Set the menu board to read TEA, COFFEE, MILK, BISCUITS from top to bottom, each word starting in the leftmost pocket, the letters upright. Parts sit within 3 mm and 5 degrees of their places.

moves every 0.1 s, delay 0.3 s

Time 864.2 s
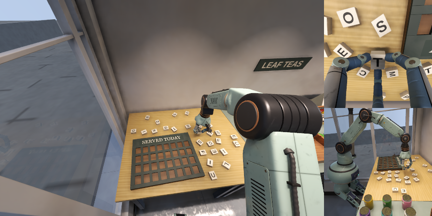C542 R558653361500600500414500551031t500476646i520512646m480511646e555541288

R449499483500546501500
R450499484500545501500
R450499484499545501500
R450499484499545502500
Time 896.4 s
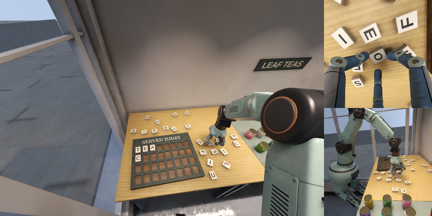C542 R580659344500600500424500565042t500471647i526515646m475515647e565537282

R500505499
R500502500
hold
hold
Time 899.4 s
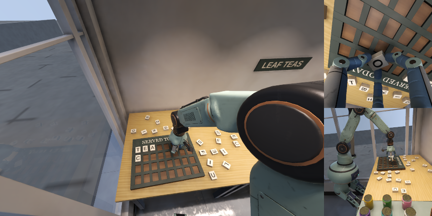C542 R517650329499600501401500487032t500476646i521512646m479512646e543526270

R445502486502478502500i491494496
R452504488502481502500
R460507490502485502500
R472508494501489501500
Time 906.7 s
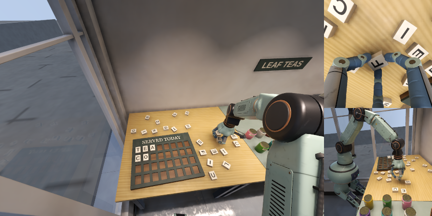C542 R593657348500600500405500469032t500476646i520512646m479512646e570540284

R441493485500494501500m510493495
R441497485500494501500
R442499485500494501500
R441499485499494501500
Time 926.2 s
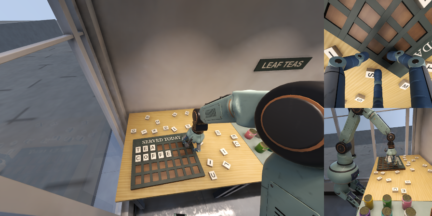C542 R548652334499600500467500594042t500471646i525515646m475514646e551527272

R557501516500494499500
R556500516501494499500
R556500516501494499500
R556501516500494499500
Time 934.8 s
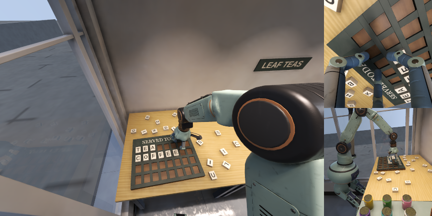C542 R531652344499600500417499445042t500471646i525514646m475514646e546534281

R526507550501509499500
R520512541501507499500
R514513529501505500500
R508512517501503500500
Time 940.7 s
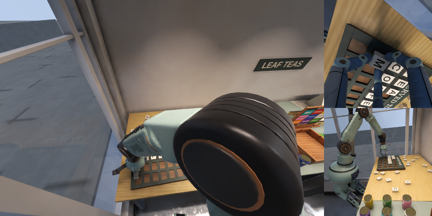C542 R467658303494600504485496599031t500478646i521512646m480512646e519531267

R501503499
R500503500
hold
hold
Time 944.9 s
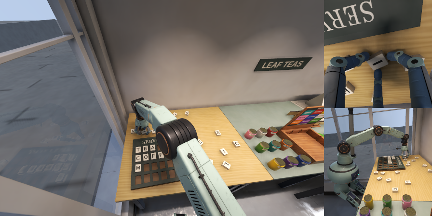C542 R467665367500600500415500553038t500473647i524514647m477514646e511574297

Rt500505498i493496497m506496497
Rt500507497i490494495m510494496
Rm510495496
R500494500t500508497
R500483500m509495496
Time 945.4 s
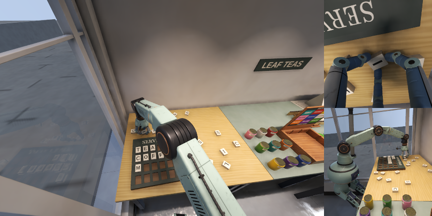C542 R467665367500600500415500553032t500476647i520512647m479512646e511574297

R502475493500496500500m509494496
R504474482500490500500i491495496
R506477466500480500500m509493496
R509484449500470500500
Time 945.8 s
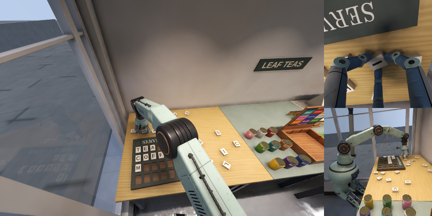C542 R467661367500600500415500553031t500476646i520511646m480512646e511572296

R512490439500464500500
R513495436500463500500
R512499437501463500500
R512502437502463501500
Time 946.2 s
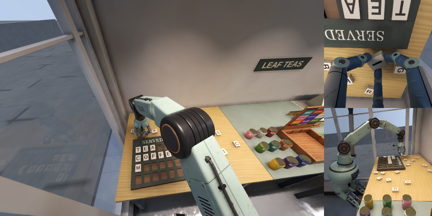C542 R470651349500600501402500519031t500476646i519511646m479512646e518546284

R512505440503465502500
R511508448502470502500
R508509462501477501500
R505508476501486500500
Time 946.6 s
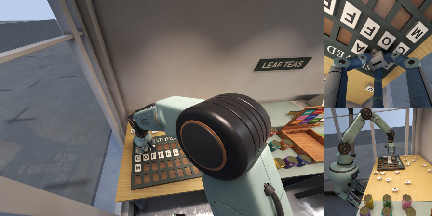C542 R475651325498600503405499470031t500476646i519511646m479512646e523533273

R502505487501493500500
R501503494500497500500
R500501499
hold
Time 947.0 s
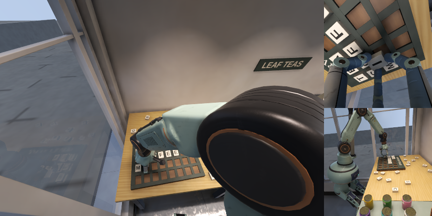C542 R479654306494600505422499437031t500476646i519511646m479512646e527526265

hold
R500506499499500499500
R499512498
R499511498
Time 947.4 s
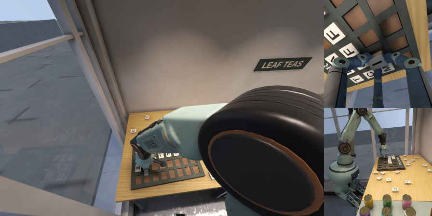C542 R479655306494600505423498436031t500476646i519511646m479512646e527526265

R500507499
R501504499
R502503499
hold
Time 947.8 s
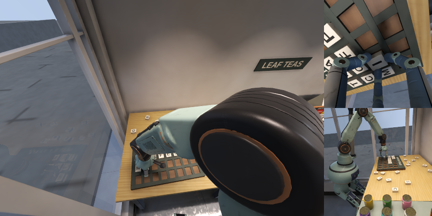C542 R479659305494600504423498436031t500476646i519511646m479512646e525528267

R500502500
hold
Rt500508497i492495497m509492496
hold
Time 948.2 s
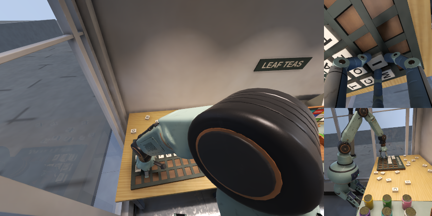C542 R479660305494600504423498436031t500476646i519511646m479512646e524529267

hold
R500500500500499500500t500504499i496498499m505496498
Rt500501500i500500499m501500500
R501500500500499500500t500498500i502501500m498501500
R501499500t500496500i504502500m497502500
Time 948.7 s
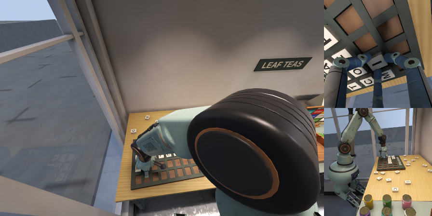C542 R479660305494600504423498436031t500476646i519511646m479511646e524529267

R500493500
R502488500500501500500
R511487500499507499500i502501500
R524489501499516499500t500499500i502501500m499501500
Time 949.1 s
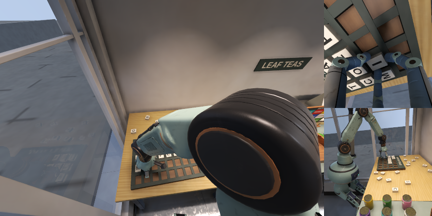C542 R479659305494600504424498435037t500473647i522513646m476513646e525528266

R541491502498526499500
R555493503497534499500
R562495503497538499500
R561497503497538498500i501500501
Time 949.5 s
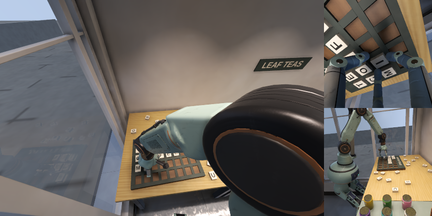C542 R487654305496600504414499448041t500471647i524514646m475514647e532524263

R561499503497539498500
R561499503499539498500
R561499503500539499500
R560500503500538499500
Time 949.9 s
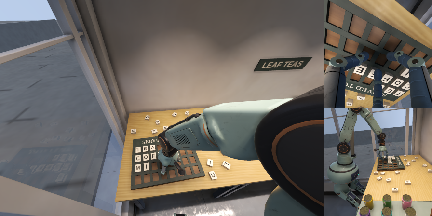C542 R510652306498600501400498496042t500471647i525514646m475515647e541521260

R562501503499538499500
R562501503500538499500
R562501503500539499500
R561501503500538499500
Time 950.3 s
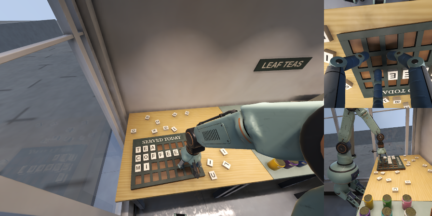C542 R540652308499600500419499559043t500471647i526515647m475515647e552519257

R561502503500538499500
R561503503500538499500
R554506502500533499500
R545510502500528499500
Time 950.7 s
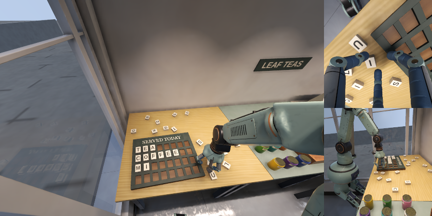C542 R567652309499600500466500594043t500471647i526514647m475515647e559519258

R531512502500519499500
R518511501500511499500
R508507501
hold
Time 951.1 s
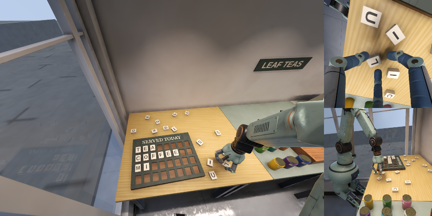C542 R589656310500600500512500599043t500471647i526514647m475515647e566523263

R500500500500500500500
hold
hold
R501508501
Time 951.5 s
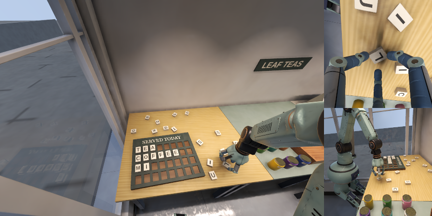C542 R592658310500600500519500598043t500471647i526514647m475515647e568524265

R501516501
R501515501
R500511500
hold
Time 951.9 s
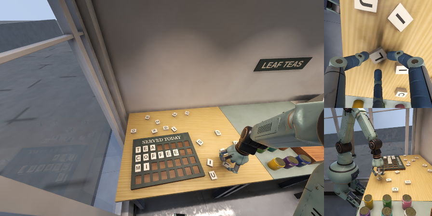C542 R592659310500600500519500598043t500471647i526514647m475515647e568525266

hold
R500500500
hold
Rt500506500i495497500m504498500
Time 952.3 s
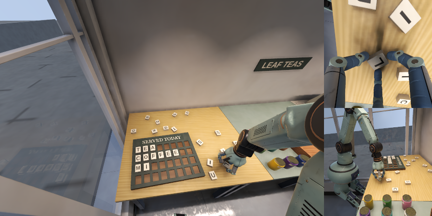C542 R592664310500600500519500598043t500471647i526514647m475515647e570527269

hold
Rt500506500i495497500m504498500
Rm504497500
Rt500503499i495497498m504497499
Rt500507497i491495496m508495497
R500499500t500509496i489494494m510494495
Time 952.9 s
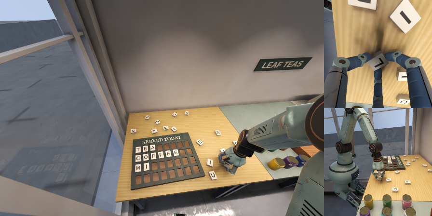C542 R592664310500600500519500598034t500476647i522512648m478513647e570527269

R500489500
R498478500500498500500i490494496
R487474499500491500500i493496497m510493495
R474477499500483500500t500508497m510492495
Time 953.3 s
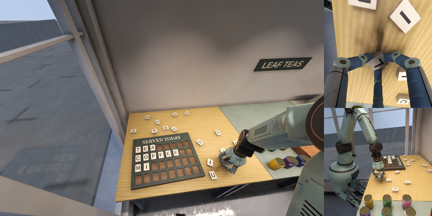C542 R592662310500600500519500598030t500477646i519511645m479513646e569526268

R457483499500472500500i496497498
R444489499500462500500m508491496
R438494498499458500500m508490496
R436497498499456500500
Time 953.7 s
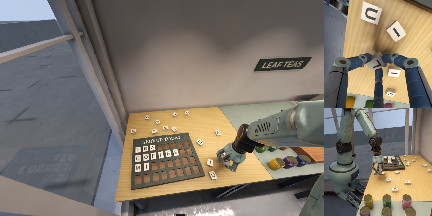C542 R581652310500600500492500600028t500477646i516510645m480514646e562520260

R436499499500456500500
R435500498500456501500
R435500498500456502500t500509496i496498499m508489495
R436500499501456502500
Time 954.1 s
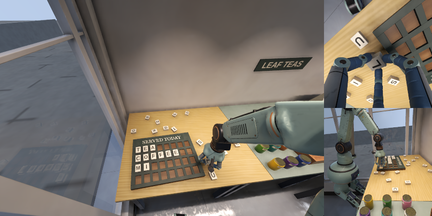C542 R554650309501600500434501575028t500477646i516509645m480513646e554518256

R437501499502458502500
R436502498502457503500
R437503498502457503500i498498499m507489495
R437504498503458502500
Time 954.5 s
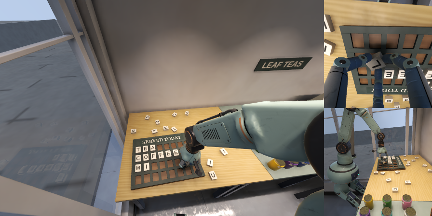C542 R526650308500600502402499518028t500477646i516510645m480512646e547519257

R443505499503462502500
R454507499502469501500
R468508499502478501500
R481507500501487501500
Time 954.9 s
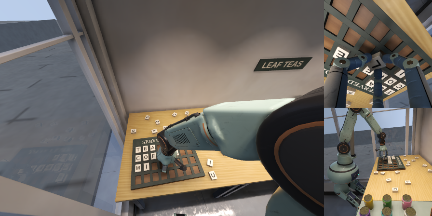C542 R500652307496600504410498457028t500477646i516510645m479512646e537522261

R491504500501494501500t499508497i501499500m507491496
Rt499506497i502499500m505493497
R500500500500500501500
Rt500508497m506492497
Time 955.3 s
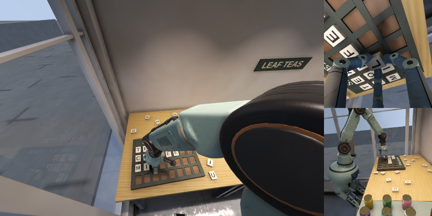C542 R490655307494600504422498437028t500477646i516510645m479512646e532525264

Rt500504499i498500500m504496499
R501500500501500500500m504496498
R502502497506499500500i498500499
R502505495511499501500i499500500m505495498
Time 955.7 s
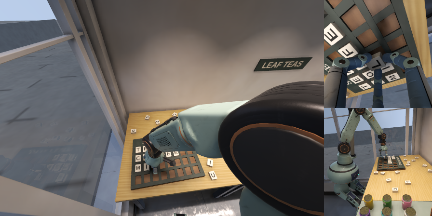C542 R489655307493600504422498437029t500477646i518509645m479512646e532524264

R500507496508499501500t500506498i498500499m505494497
R499509498i497499499m506493497
R500509499
R501506500
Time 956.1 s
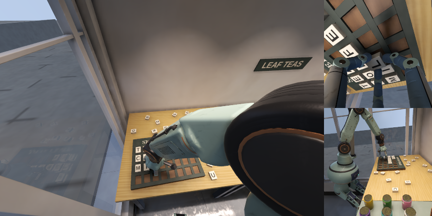C542 R490656306492599515423504436029t500477646i517509645m479513646e532523262

R502504499
R502503499
hold
R500501500
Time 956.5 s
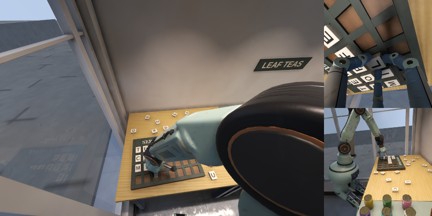C542 R490659305492599515423504436028t500477646i516509645m478512646e531525264

R500501500
hold
hold
Rt500503499i499499500m503497499
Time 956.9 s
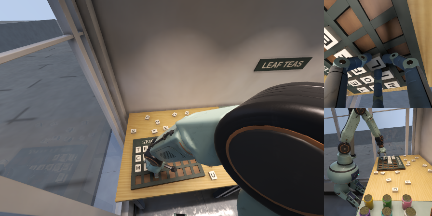C542 R490660305492599515423504436028t500477646i516509645m478512646e531525264

R500501501500499500500t500501500i499500500m501500500
Rt500498500i502501500m498501500
R500499500t500496500i504502500m497502500
R500493500t500496500m497502500
R500488502500501500500
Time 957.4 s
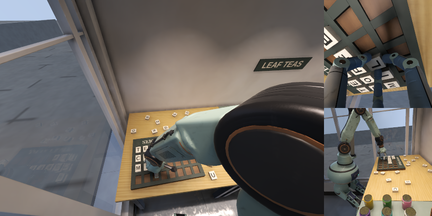C542 R491660305492599515424504436029t500476647i516509645m478513647e531525264

R499487510498506500500t500498500i504503501m499500500
R498488522495513499500i505503501
R497490537491522498500i505503501
R496492548489529498500
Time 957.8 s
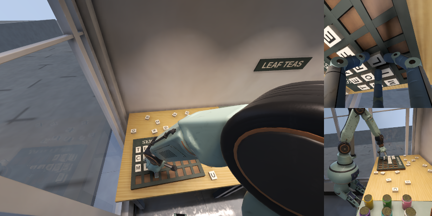C542 R490656306493599515422503437037t500472647i520511645m475515647e532524263

R496495553492532498500i502501501
R496497555495534499500
R496499553498533500500
R496500554500534500500
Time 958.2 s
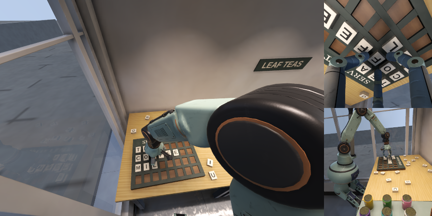C542 R489652324499600503405500469042t500471647i524514646m474515647e529531273

R496501554501533500500
R496503552501532500500
R496507546501528500500
R497511539501524501500
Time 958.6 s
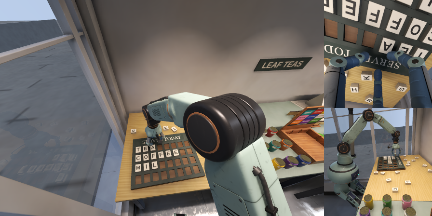C542 R487652347500600499402500520042t500471647i525515647m474515647e525545286

R498512527501517501500
R499511515501509500500
R500507507501504500500
hold
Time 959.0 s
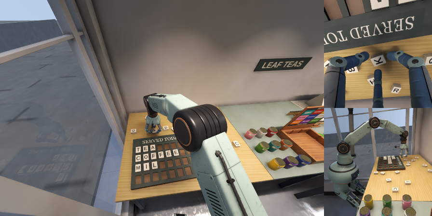C542 R486656366500600499418501557042t500471647i525515647m474515647e522560295

hold
hold
R500508500500499500500
R500516501
